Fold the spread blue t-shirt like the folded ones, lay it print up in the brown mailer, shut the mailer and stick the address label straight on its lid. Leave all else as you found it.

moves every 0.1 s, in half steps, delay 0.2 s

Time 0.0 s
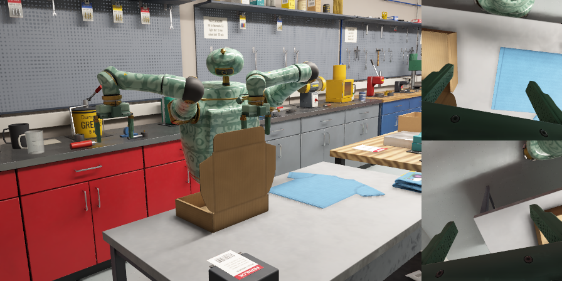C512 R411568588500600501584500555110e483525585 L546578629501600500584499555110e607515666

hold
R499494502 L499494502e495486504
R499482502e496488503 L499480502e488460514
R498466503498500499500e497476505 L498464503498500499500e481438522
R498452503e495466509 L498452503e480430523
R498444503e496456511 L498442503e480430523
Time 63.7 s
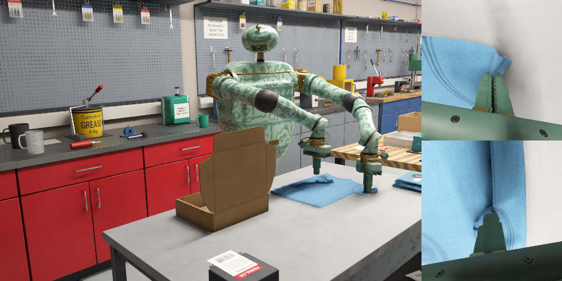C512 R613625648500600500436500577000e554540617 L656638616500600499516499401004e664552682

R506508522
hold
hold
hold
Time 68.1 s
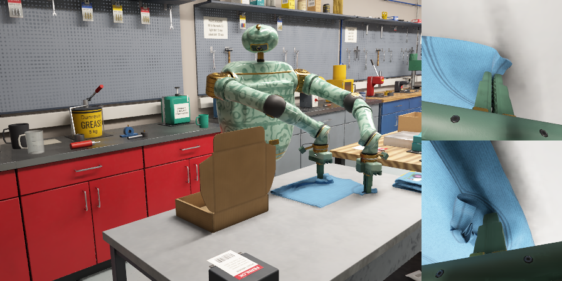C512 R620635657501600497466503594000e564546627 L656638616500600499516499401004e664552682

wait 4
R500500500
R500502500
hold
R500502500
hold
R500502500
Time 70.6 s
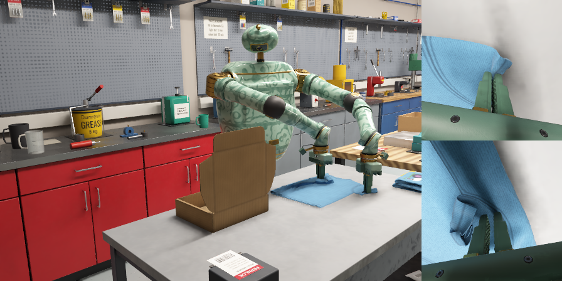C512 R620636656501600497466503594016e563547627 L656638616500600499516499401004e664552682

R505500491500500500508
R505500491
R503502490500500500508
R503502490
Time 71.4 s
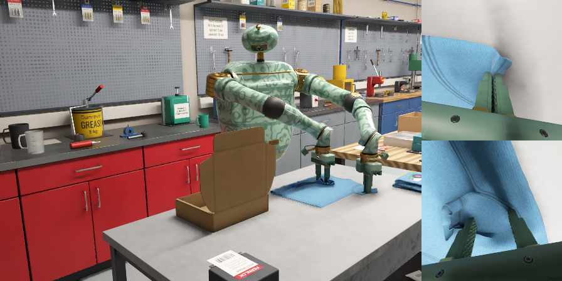C512 R621636652501600498466503594048e563548627 L656638616500600499516499401004e664552682

R505500491498500499508
R505500491
R503502490500500500508
R503502490
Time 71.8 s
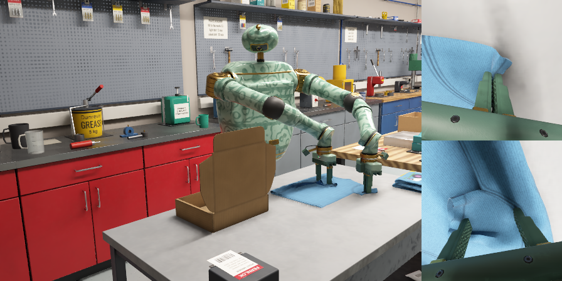C512 R622636650501600497466503594064e563548627 L656638616500600499516499401004e664552682

R503500490500500500508
R503500490
R505502491498500499508
R505500491
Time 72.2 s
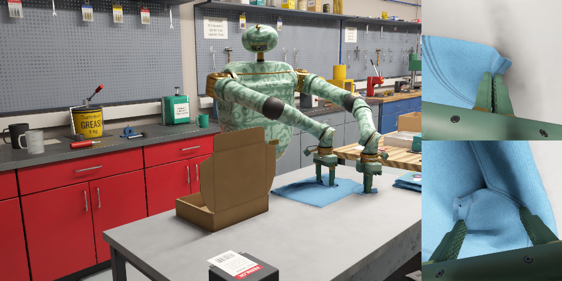C512 R623636648501600498466502594080e562548627 L656638616500600499516499401004e664552682

R502500492500500500508
R503502490
R503502490
hold
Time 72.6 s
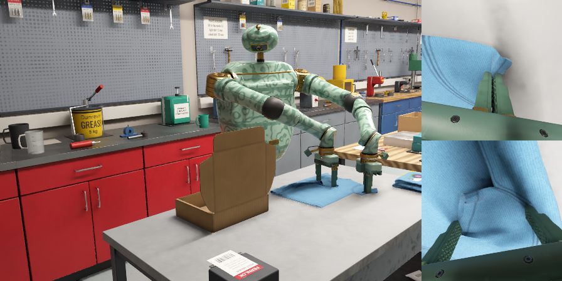C512 R623636646501600498466502594096e562549627 L656638616500600499516499401004e664552682

R502500497
hold
hold
hold
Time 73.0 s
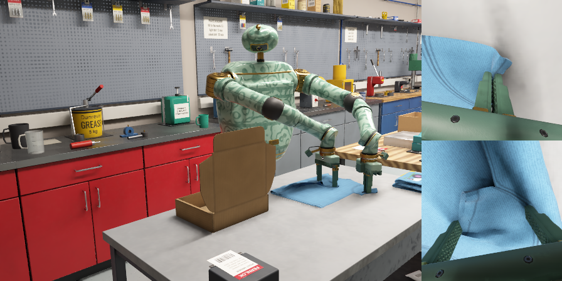C512 R624636645501600498466502594096e562549626 L656638616500600499516499401004e664552682

hold
R498486499498500499500
R497470496498500499495
R493460484498494499500
R487460470500490500486
R478466449502486501500
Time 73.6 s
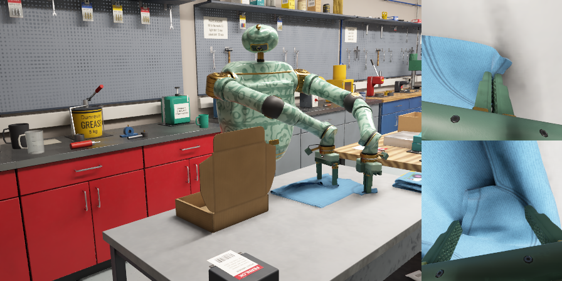C512 R623632645501600497466503594091e561545624 L656638616500600499516499401004e664552682

R471476433501484503487
R467482424501486503500
R468484422502486501489
R468488422502486501500
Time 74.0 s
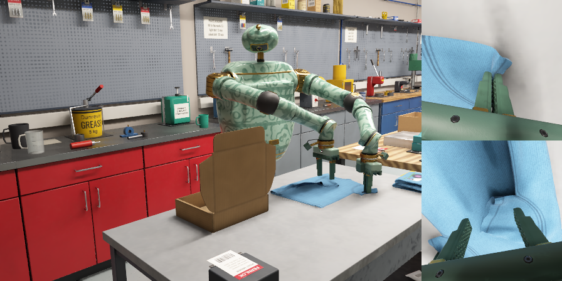C512 R619626635501600497457503590064e555542618 L656638616500600499516499401004e664552682

R468490422502488501491
R469496421502488501500
R469502421502488501493
R470508422499490502500
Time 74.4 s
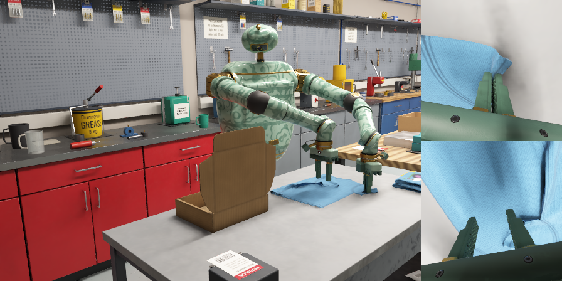C512 R611623619501600499448501586044e545540611 L656638616500600499516499401004e664552682

R471514420497492501494
R473520421500494500500e482512495
R474522424500494500497
R476526432498492499500
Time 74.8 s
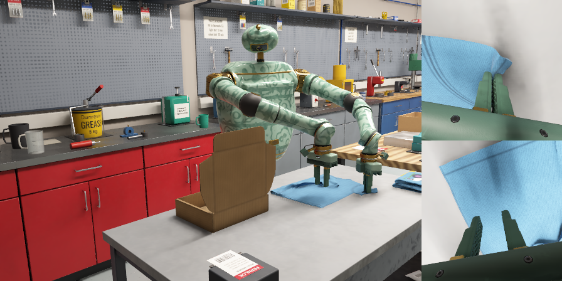C512 R605624602500600499442501581031e538543608 L656638616500600499516499401004e664552682

R479532443498490499500
R487536461
R495534481
R498520495
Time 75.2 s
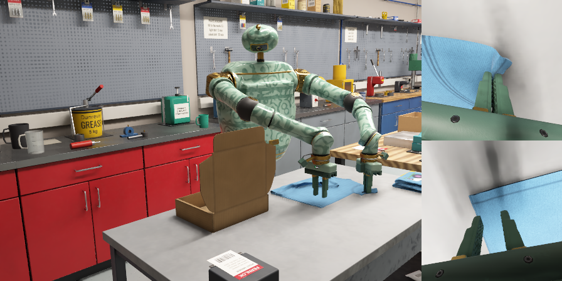C512 R599630587500600500437500577028e536547609 L656638616500600499516499401004e664552682

hold
R500500500
hold
hold
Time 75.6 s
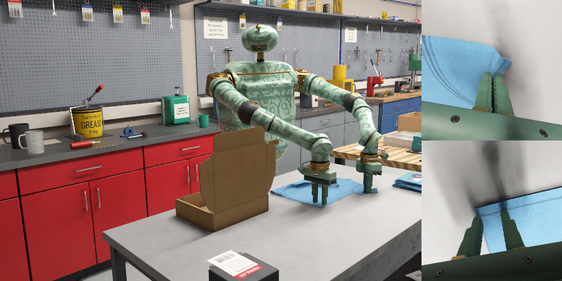C512 R598635584500600499436501577028e537550610 L656638616500600499516499401004e664552682

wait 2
R503502499
R503506499
R503506499
R501506498
R501506498
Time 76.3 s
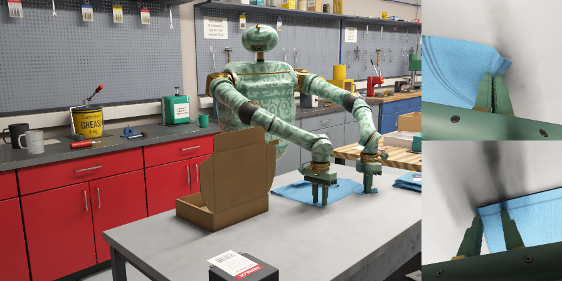C512 R598635584500600499436501577028e538551610 L656638616500600499516499401004e664552682

R500506500
R500506500
hold
hold
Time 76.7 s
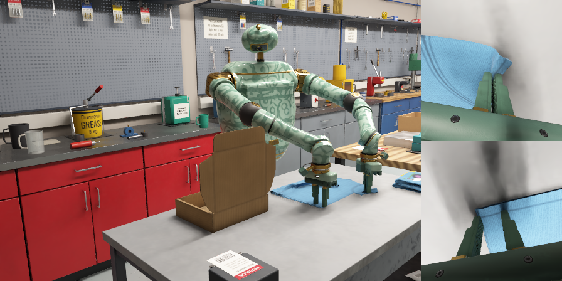C512 R598637584500600499436501577028e538552611 L656638616500600499516499401004e664552682

hold
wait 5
R499506502500500500496
hold
R498504503500500500494
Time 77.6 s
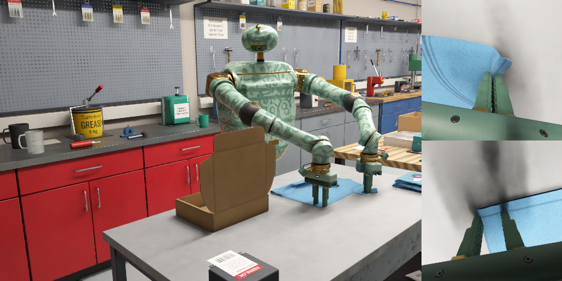C512 R598637584500600500436500577026e539552611 L656638616500600499516499401004e664552682

R496504503
R496506503498500499496
R495506504
R495504504500500500496
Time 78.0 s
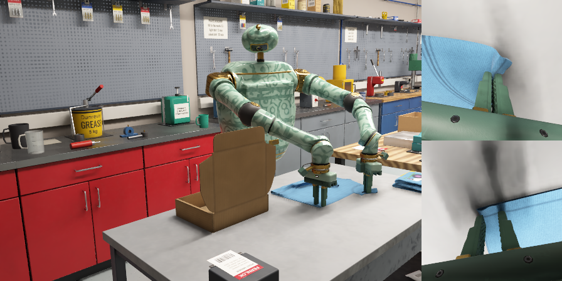C512 R598637585500600499436501577016e538552611 L656638616500600499516499401004e664552682

hold
R496506503500500500497
R495506504
R495506504500498500497
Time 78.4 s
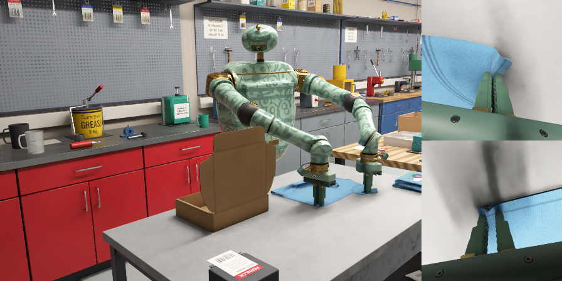C512 R597637585500600499436501577009e537551610 L656638616500600499516499401004e664552682

R495506504
R495506504502500501495
R495506504
R495506504
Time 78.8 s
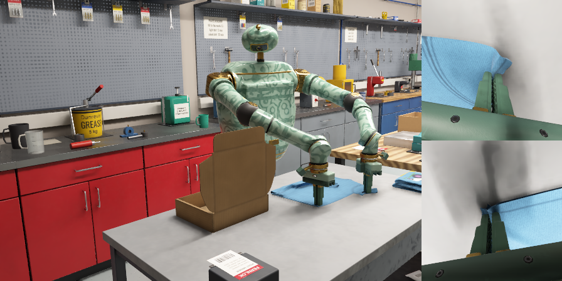C512 R597637586501600499436501577002e536551610 L656638616500600499516499401004e664552682

R496506503499500502500
hold
hold
hold
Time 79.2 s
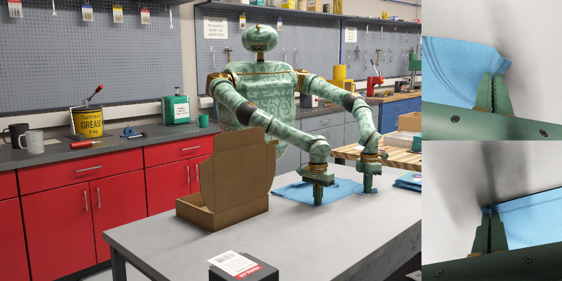C512 R597637586500600499436501577002e536551610 L656638616500600499516499401004e664552682

hold
R497504501500500500500 L499496502500498500500
R496500503498500499500 L498486503498496499500
R496494503497500496500 L497472505497492498500
R495490504497500496500 L496462507495490497500
R495486504496498495500 L491458511494488499500
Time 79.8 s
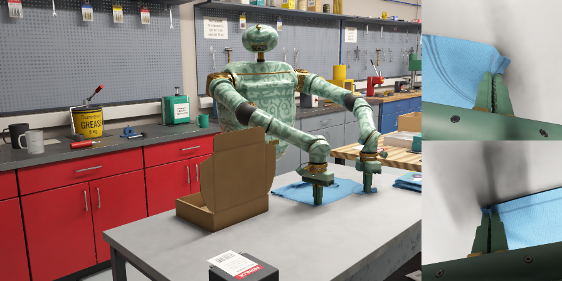C512 R596636586501600498436502577002e534550609 L656635617501600498519498402004e667549683

R494484506494500494500 L490458515492484498500
R493486508494500494500 L485460519492482498500
R492488510494500494500 L480462523492482498500
R491488509492500493500 L479466525490482497500
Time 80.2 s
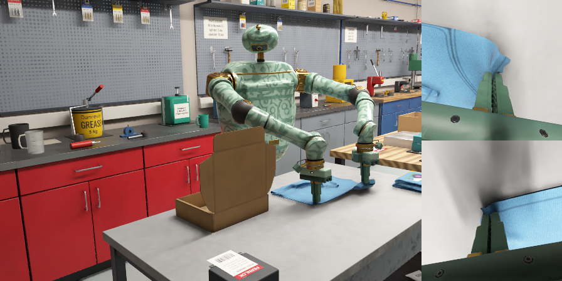C512 R596633587505600494436508577002e529548606 L654626620503600492529491405004e673543688

R490488510490500492500 L478472527490482494500
R489490512492500493500 L476476528490480494500
R490492513493500492500 L474478531490480494500
R489494512490500492500 L474482531490480494500
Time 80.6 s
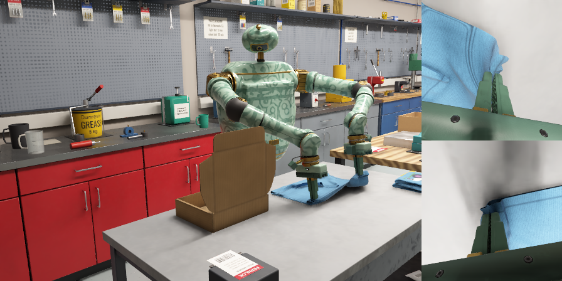C512 R594631590510599488437516576002e523546604 L649620625508598484542482411003e678538692

R488496514490500492500 L473486533490478494500
R490496515490500492500 L473490533490478492500e501486498
R489496512490500492500 L472494535489478491500
R489498512491498491500 L472498535489478491500
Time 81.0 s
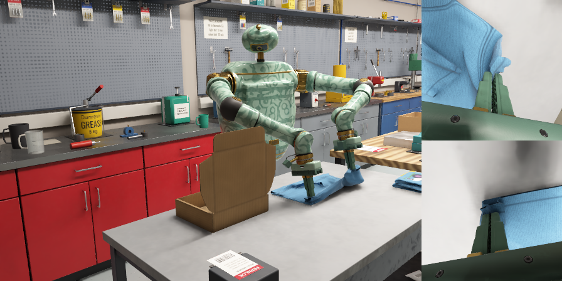C512 R592630592515597482438524575002e519545603 L644617632514597479553474419003e680536694

R488500514491498491500 L472502535491478491500
R487502516490500492500 L470506534491478491500
R488502514490500492500e482502499 L470510534491476491500
R490504513490500492500e484504500 L473514533491478491500
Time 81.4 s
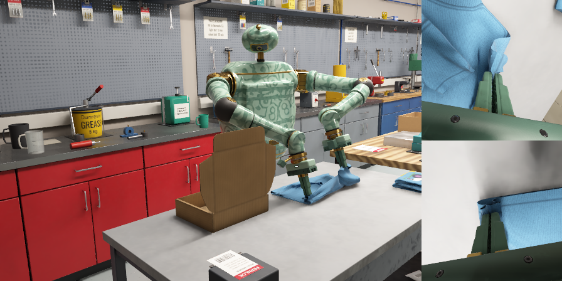C512 R589630595521594474439534572002e513546603 L637617640526593474564463432003e678536692

R490504513490500492500e483508502 L474518531492478489500
R489508512490500492500 L475524529492478489500
R490508510491500491500 L476528528492480489500
R492510510493500492500 L479532525492480489500
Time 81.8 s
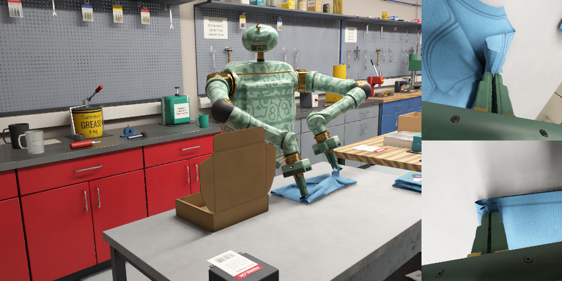C512 R587631598527591467442542569002e510547603 L632620646537589473571454446003e672540686

R495508509492500493500 L484534521494480490500
R496510507492500493500 L488536518496482491500
R495510504494500494500 L490536513495486493500
R496508503496500495500 L493530508497490494500
